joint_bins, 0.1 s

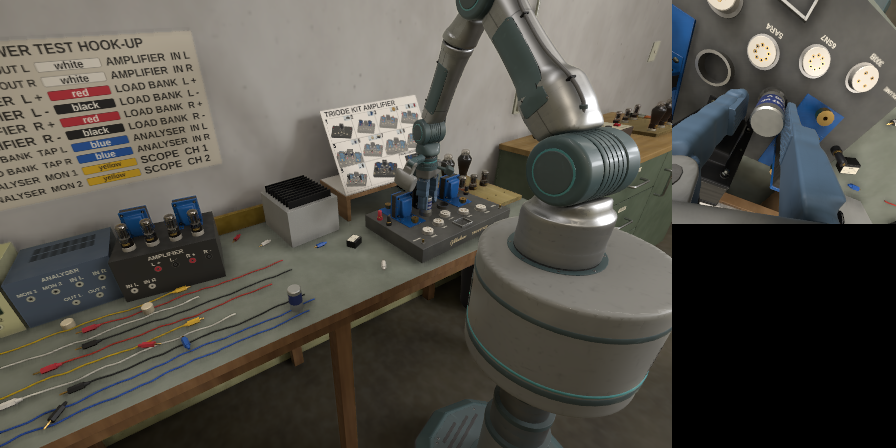R joints 29 39 118 0 23 -29, 449 -227 78, 1 0 -100, -1 100 0, 44. Torso joints 253. Base. Camera -43 697 589, 61 -62 -49, -74 -67 -7

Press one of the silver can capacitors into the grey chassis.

128 128 128 128 128 129 125 128 128 128 128
